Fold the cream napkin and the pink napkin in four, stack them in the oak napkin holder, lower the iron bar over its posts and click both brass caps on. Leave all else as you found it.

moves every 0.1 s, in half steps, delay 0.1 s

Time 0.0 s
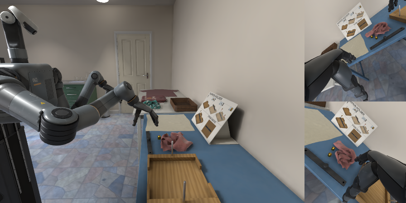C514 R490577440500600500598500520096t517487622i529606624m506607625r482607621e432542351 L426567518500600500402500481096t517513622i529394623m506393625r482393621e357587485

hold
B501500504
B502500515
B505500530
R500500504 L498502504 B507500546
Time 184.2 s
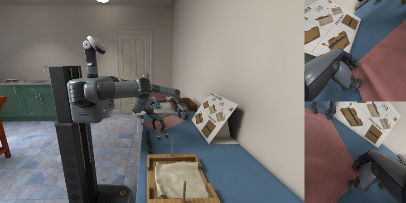C514 R512619514501600500597499477037t517520623i526574625m506574624r485574621e489528439 L569619570501600499439501579038t516481623i526426624m506426624r485426621e473546582

Lt501491499i500504500m500502500
Rt500502500i500497500m500498500r500497500 Lt501487498i500506499m500503499
Rt500504500i500495500m500496500r500494500 Lt502477495i499511498m500506499r500502500
Rm500496500 Lt503471491i499515496m500509498r500502500
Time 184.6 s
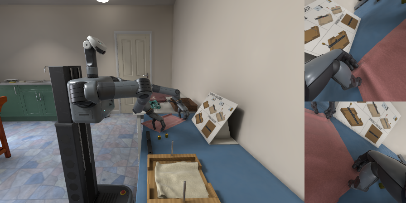C514 R512619514501600500597499477036t517521623i526573625m506573624r485573621e489528439 L569619571501600500438501579028t516474622i526431624m506428624r485430621e473546582

Rt500504500i500495500m500496500r501494500 Lt503476492i499514496m500509498r500503500
Rt500505500i500495500m500496500r501494500 Lt502485494i499511497m500508498r500505500
Ri500495500m500496500r501494500 Li499510498m500506499r501506500
Rt500506500i500495500m500496500r501494500 Lt502489496m500505500
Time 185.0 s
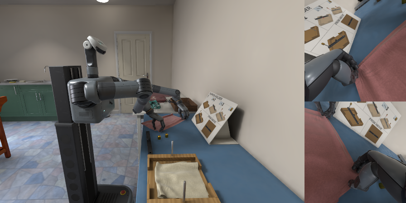C514 R512619514500600500597500477030t516521624i525568625m506568624r486565621e489528439 L570619570501600499439502579000t518454617i525440622m506438622r486435621e473547582

Ri500495500m500496500r501494500 Lt502488495i499512497m500505500r500505500
Rt501507500i500495500m500496500r501494500 Lt502486494i499513496m500506499r500504500
Rt501508500i499494500m500496501r501494500 Lt502485493i499514495m500507498r500504500
Rt501508499i499494499m500496500r501494499 Li499514495m500507498r500503500
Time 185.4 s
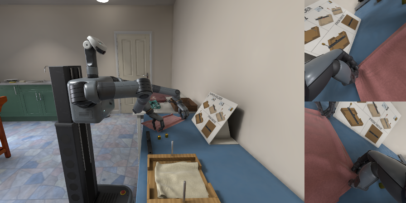C514 R512619514500600500597500477024t516522624i525563625m506563624r486558621e489528439 L570619570502600498439502579000t518454618i525441623m506440623r486441621e473547582

Rt501509499i499493499m500495500r501494499 Lt503484493
Rt501509499i499493499m500494499r501494500 Li499515495r500502500
Rt500503500m500495500 Lm500507498
Ri500496500m500495500r500496500 Lt503483492i499516494r500502500
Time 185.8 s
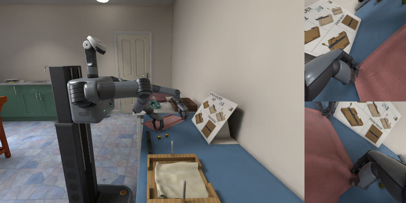C514 R512619514500600500597500477013t516526624i524555624m506557624r487551621e489528439 L570619570502600498439502579000t517454619i525441623m506441623r487443621e473547582

Ri500496500m500496500 Lm500508497
Ri500496500m500495500 Li499516494r500502500
Ri500495500m500495500
Ri500496499m500495500 Lt503482491i499517494
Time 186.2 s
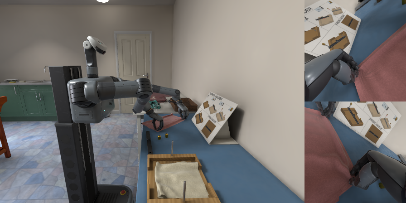C514 R512619514500600500597500477009t516526624i524551625m506552625r487548621e489528439 L570619570502600498439502579000t517454619i525441624m506442624r487445621e473547582

Rt501512498m500499499 Lm500508497
Rt502525493i499491496m500496497
Rt504536487i499486494m500494496 Lt503481491i499517493r500501500
Rt504533486i499485493m500492496 Lm500508496
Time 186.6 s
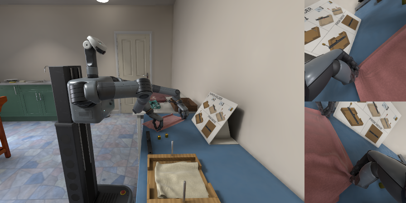C514 R512619514500600500597500477000t516532623i524547623m506549624r487548621e489528439 L570619570502600498439502579000t517455619i524442624m506442624r487446621e473547582

Ri499484492 Lt504480490
Rt504533486m500491496 Lm500509496r500501500
Ri499484492
Rm500490495
Rt504533485i499483491
hold
R502500498 L498502504
R504478498500500502500 L498480504502500504500
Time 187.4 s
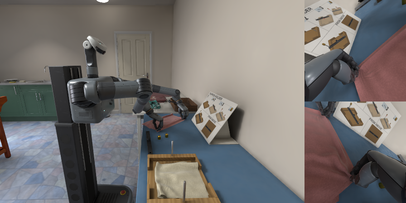C514 R512619514501600500597499477000t517534623i524547624m506549624r487548621e489528439 L570619570502600498439502579000t517454620i525442624m506442624r487447621e473547582

R502452500 L500452504i499518493
R498430498 L502430502502500500500
R494430498e497456490 L500428500
R496442496 L500440500t504480490r500501500
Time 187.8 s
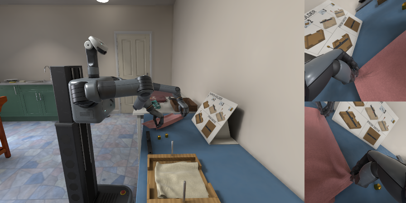C514 R512610513500600500597500477000t516535623i524547624m506550625r487548621e490524436 L570610571500600499439500579000t517454620i524443624m506443624r487447621e471542584

R500462498 L502462504
R500484500 L502484504
Lm500509496e500492500
Li499518492
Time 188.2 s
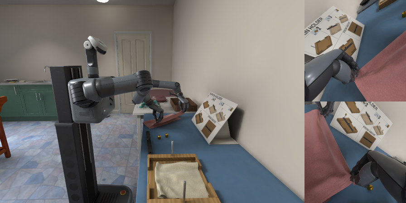C514 R512601513500600500597500477000t516535623i524547624m506550625r487548621e489518434 L570602571500600500438500579000t517454620i524442625m506443624r487448621e470539585

Lt504480490
hold
hold
hold
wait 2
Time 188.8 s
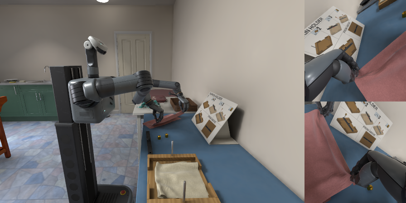C514 R512601513500600500597500477000t516535623i524547624m506550625r487548621e489518434 L570601571500600500438500579000t517453620i524442625m506443624r487448621e471538585

R502472500498502498500 L504472500498498498500
R506440500496502496500 L508442500496498496500
R508416500494500494500 L510414501496498494500
R508404500492500494500e488450497 L510400499494498494500
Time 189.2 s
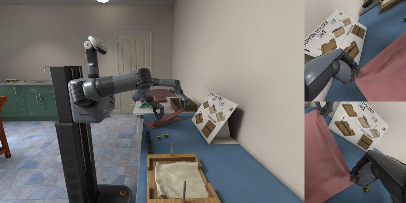C514 R513593513502600498597498476000t516535623i524547624m506550625r487548621e489516434 L571594571502600498438503578000t517453620i524442625m506443624r487448621e470536585

R510396497492502492500e484444497 L514394497494496492500
R512398495492502492500e484448495 L516394495494496492500
R518400491492500492500e484452491 L520396491492498492500t504480490
R521400485492500492500e483454487 L523398485492500492500
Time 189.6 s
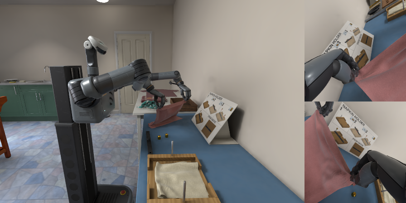C514 R516571512507599492597491476000t516535623i524547624m506550625r487548621e486505433 L574572570507599493436510576000t517453620i524442625m506443624r487448621e470530586

R523402477492500492500e483456483 L523400477492500492500
R521404475492500492500e481458483 L523402475491500490500i498519492
R515410481491500490500 L515408481491500490500
R507418490492500492500 L507416490492500492500
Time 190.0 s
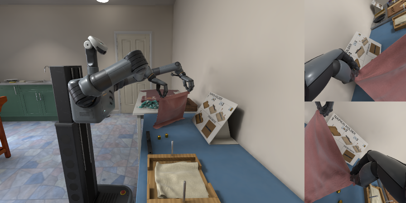C514 R521551508513598487596485477000t516535623i524547624m506550625r487548621e482495430 L579551565513598486437519576000t517453620i524442625m506443624r487448621e473524582

R502426496492500492500 L502426500494500494500m500510496r500501500
R500434500494500494500 L502436502494500494500e505474488
R498444500496500494500e480472507 L500444500496500494500
R498452498496500496500e476468507 L500450500496500496500t504479489
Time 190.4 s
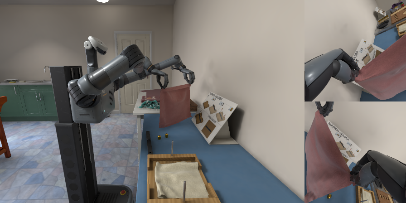C514 R521535507517597482595479478000t516535623i524548624m506550625r487548621e478490430 L580536564518597481438526574000t517454620i524442625m506443625r487449621e475519580

R498470498e484478507 L498470500498500498500
R498490500498500498500
hold
R502504500500500500500
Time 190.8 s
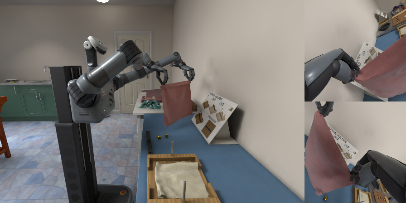C514 R521530507519596480595477478000t516535623i524548624m506550625r487548621e475485431 L579530564519596480439527574000t517454620i524442625m506444625r487449621e475517578

R500502500
hold
hold
hold
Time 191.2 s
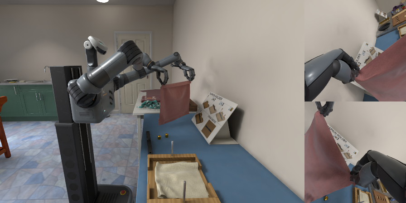C514 R521530507519596480595477478000t516535623i524548624m506550625r487548621e475485431 L580530564519596480439527574000t517454620i524442625m506444625r487449621e475517579

hold
hold
hold
hold
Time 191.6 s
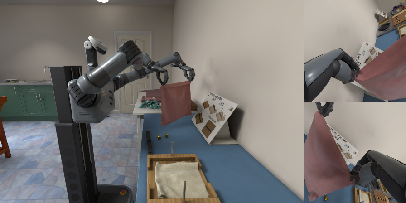C514 R521530507519596480595477478000t516535623i524548624m506550625r487548621e475485431 L580530564519596480439527574000t517454620i524442625m506444625r487449621e475517579

hold
hold
hold
hold
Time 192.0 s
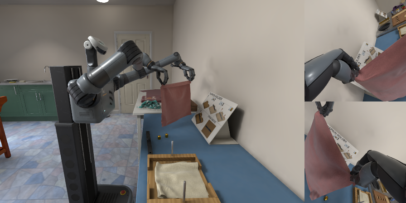C514 R521530507519596480595477478000t516535623i524548624m506550625r487548621e475485431 L580530564519596480439527574000t517454620i524442625m506444625r487449621e475517579

hold
hold
hold
hold
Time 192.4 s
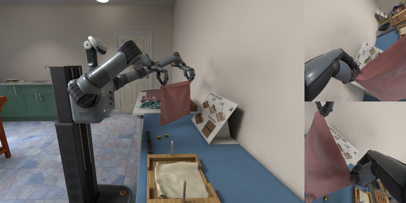C514 R521530507519596480595477478000t516535623i524548624m506550625r487548621e475485431 L580530564519596480439527574000t517454620i524442625m506444625r487449621e475517579

hold
hold
hold
hold
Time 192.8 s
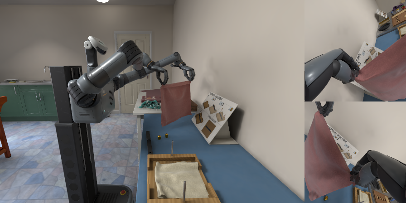C514 R521530507519596480595477478000t516535623i524548624m506550625r487548621e475485431 L580530564519596480439527574000t517454620i524442625m506444625r487449621e475517579

hold
hold
hold
hold
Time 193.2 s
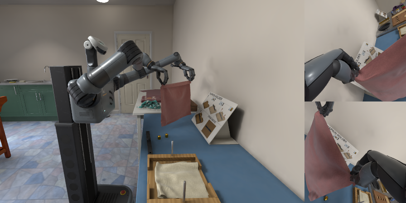C514 R521530507519596480595477478000t516535623i524548624m506550625r487548621e475485431 L580530564519596480439527574000t517454620i524442625m506444625r487449621e475517579

hold
hold
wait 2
R502518496 L504518498
R504538494502500502500 L506538496502500502500
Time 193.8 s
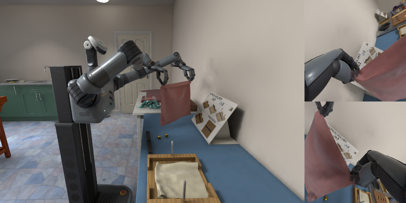C514 R521530507519596480595477478000t516535623i524548624m506550625r487548621e475485431 L580530564519596480439527574000t517454620i524442625m506444625r487449621e475517579

R504550496504500504500 L504550496
R500550500504500506500 L500550502504500504500
R483550517509500510500 L481548519506500506500
R464544534515500513500e509516516 L462544538508500506500
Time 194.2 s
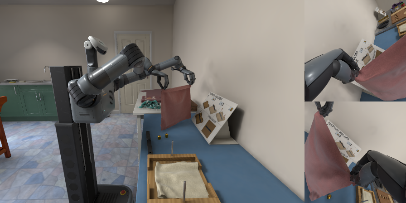C514 R522540506517597482595480478000t516535623i524548624m506550625r487548621e478489430 L580540564517597482438525575000t517454620i524442625m506444625r487449621e475520580

R450538547515500515500e503512524 L449536551506500506500
R445534553513500515500 L445532555506500508500
R447534553513500513500 L447534555506500508500
R450538549515500513500 L451538553506500508500
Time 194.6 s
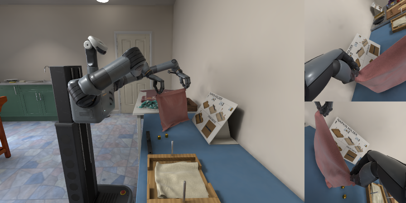C514 R512548516507599492597492476000t516535623i524548624m506550625r487548621e479492434 L571548573513598487437518576000t517453620i524442625m506444625r487449621e466522587

R452544547515500513500 L450542549508500508500
R452548545513500513500m500489494 L450544549508500508500
R452550545513500513500 L452548549506500508500
R454552544513500511500 L454552546506500508500
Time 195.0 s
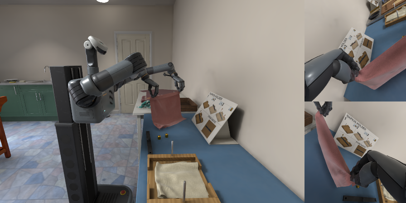C514 R502558527497600502597503476000t516535623i524548624m506550625r487548621e481498441 L560558584508599493436510576000t517453620i524442625m506444625r487449621e458522592

R460554538511500511500 L460554540508500508500
R466558532511500511500e503526522 L466556534508500508500
R473558525508500508500 L473556527506500506500
R479556519506500506500 L479556521504500506500
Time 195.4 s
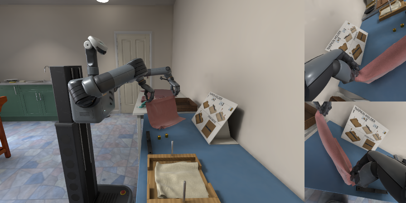C514 R493569536489599511596513476000t517535623i524548624m506550625r487548621e481504446 L552569593502600498436503577000t517453620i524442625m506444625r487449621e452523595

R485554515 L483552517504500504500
R489546511502498502500 L489544513504500504500
R492528504 L494526506
R498510500
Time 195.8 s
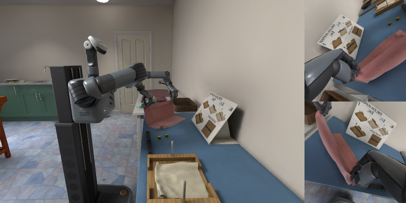C514 R489580540486598513596517477000t517535623i524548624m506550625r487548621e482509450 L548580597499600501436499577000t517453620i524442625m506444625r487449621e450524596

L498498500
hold
hold
hold
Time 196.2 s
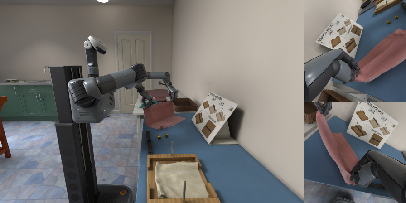C514 R489581540486598514596517477000t517535623i524548624m506550625r487548621e482510450 L547581597499600501436498577000t517453620i524442625m506444625r487449621e450525596

hold
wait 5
R516520491496500496500 L518522491498500496500e514506495
R531542482489500491500 L533544482494500494500
R541554474485500487500 L545552474492500492500
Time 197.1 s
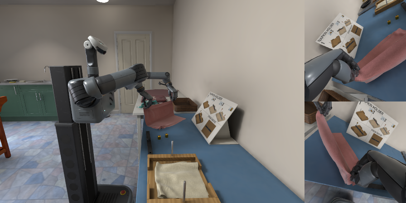C514 R490583539487598512596515477000t517535623i524548624m506550625r487547621e482510450 L548583597500600501436499577000t517453620i524442625m506444625r487449621e451525596

R546552468483500483500 L546552468489500491500
R546548460483500481500 L546548460489500489500
R542546454483500483500 L544544454489500489500
R540544452485500485500e512528491 L542540454491500488500
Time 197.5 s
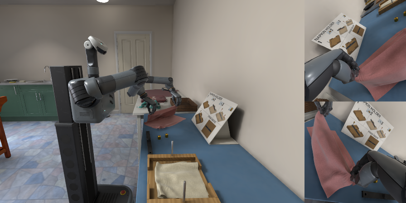C514 R500594532498600501597502476000t517535623i524548624m506550625r487547621e482513452 L558594590506600493436509576000t517453620i524442625m506444625r487449621e458533593

R540542456485500485500 L540540458491500488500
R540540460485500485500 L540540460491500490500
R536540464487500487500 L536540464491500490500
R525544473491500490500e506532500 L525542475494500492500
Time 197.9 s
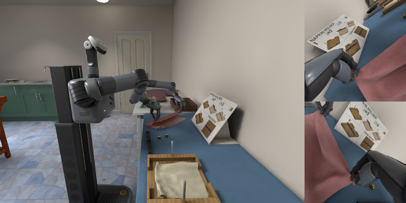C514 R509603523509599490597489477000t517535623i524548624m506550625r487547621e483518451 L567603580513598486437519575000t517453620i524442625m506444625r487449621e465540589

R515548483494500492500e508550498 L515546485496500494500
R508548492e508558496 L508546492
R502540496e506554496 L502540498
R500524498e506534494 L500522500
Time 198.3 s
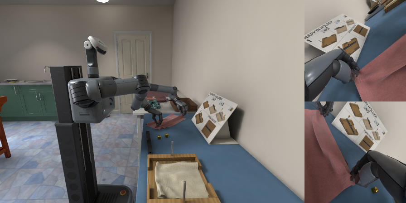C514 R513612518514598485596482477000t517535623i524548624m506550625r487547621e485527451 L571613576517597482438524575000t517453620i524442625m506444625r487449621e469547585

R498508498500500498500
R498502498
hold
hold
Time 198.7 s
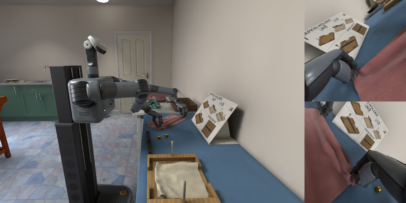C514 R513615518515598484596482477000t517535623i524548624m506550625r487547621e485531450 L571615575517597483438524575000t517453620i524442625m506444625r487449621e469548584

hold
L500500500
hold
R500496498498500500500e502504496 L502496500498500498500
R506482494496500496500e507510488 L506482496496500496500
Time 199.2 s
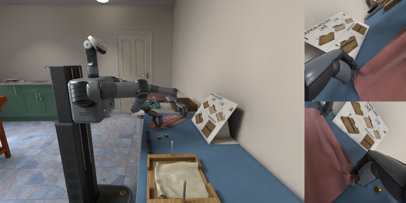C514 R513615518515598485596482477000t517535623i524548624m506550625r487547621e485531450 L571616576517597483438524575000t517453620i524442625m506444625r487449621e469548584

R511472487494500494500e507508484 L511472489494500494500
R519478479492502492500e507498488 L521474479491500490500
R523494475492500492500e504498492 L523492473491500490500
R515508485494500494500e502512498 L515508485494500494500
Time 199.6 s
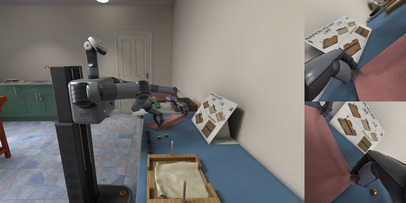C514 R515611516518596480595477478000t517535623i524548624m506550625r487547621e486532448 L574611573521595478439530574000t517453620i524442625m506444625r487449621e469549585

R504516498496500496500e500528502 L504516500
R492522506500500500500e498538500 L494522508500500500500i498520492e500508496
R487520511504500502500e500542494 L487520513504500502500
R485514515504500504500e496536500 L485514515504500504500
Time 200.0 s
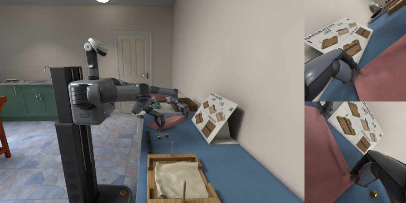C514 R517614514521595478594475479000t517535623i524548624m506550625r487547621e486537447 L575614572523594476440534573000t517453620i524442625m506444625r487449621e471552583

R483512515504500504500e496530500 L483512515504500506500t504478489m500510495r500501500
R489506511 L491504511i498520491
R494504502502500502500
hold
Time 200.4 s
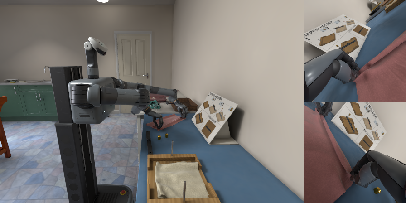C514 R514617517519596480595477478000t517535623i524548624m506550625r487547621e486543447 L572617574521595478439530574000t517454621i524443625m506444625r487450621e469551584

hold
Rt504531486m500489494 Li498520491m500510495
R500498500t503520492i499493496m500497497r499507501 L500498500t502490495i499511495m500504497r499494500
Rt501501498i501510500m500510499r499516501 Lt501509501i500497498m500493499r499490500
